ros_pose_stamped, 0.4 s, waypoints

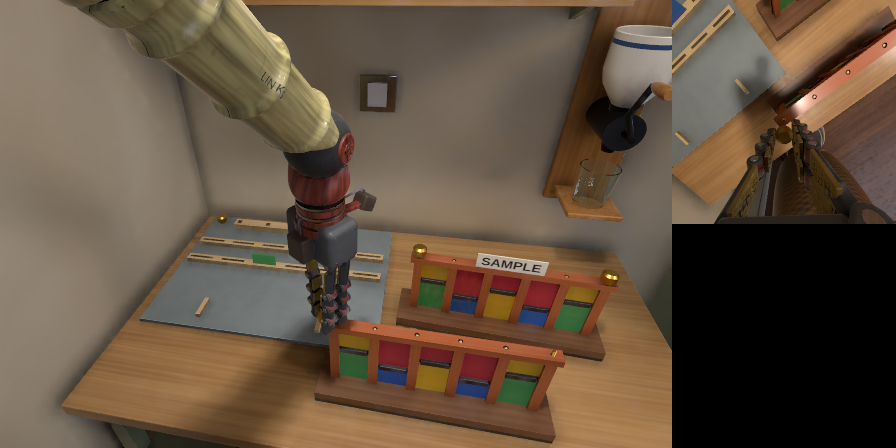R 439 86 1017, 0 0 -100, -10 -100 0, 25. Base. Camera 119 -228 1490, 61 55 -57, 66 -75 -2
pose: {position: {x: 0.4391, y: 0.0857, z: 1.0171}, orientation: {x: 0.999, y: -0.048, z: -0.002, w: 0.002}}
gripper: {position: 0.0248}
base: {forward: 0.0000, left: 0.0000, turn_left: 0.000}

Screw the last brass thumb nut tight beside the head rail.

pose: {position: {x: 0.4430, y: 0.0845, z: 1.0178}, orientation: {x: 0.999, y: -0.049, z: -0.002, w: 0.002}}
gripper: {position: 0.0152}
base: {forward: 0.0000, left: -0.0001, turn_left: 0.000}
